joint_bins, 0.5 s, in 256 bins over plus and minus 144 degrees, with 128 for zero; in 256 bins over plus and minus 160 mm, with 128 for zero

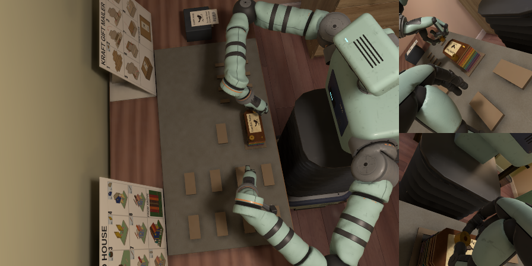R joints 84 50 -67 113 147 -97 -44, 357 -69 95, 6 -4 -100, -87 48 -7, 6, tips 15 25 90, 15 50 92, 6 37 53. L joints 56 72 -36 113 -94 92 100, 424 202 114, 0 0 -100, 20 98 0, 71, tips 13 2 104, 18 -81 105, 3 -81 105. Torso joints 194. Base. Camera 561 431 1248, 1 -36 -93, -99 11 -5

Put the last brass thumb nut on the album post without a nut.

132 114 126 120 125 130 132 0 128 128 128 128 128 128 128 128 128 128 128 128 128 128 128 128 225 128 128 128 128 128 128 128 128 128 128 128 128 128
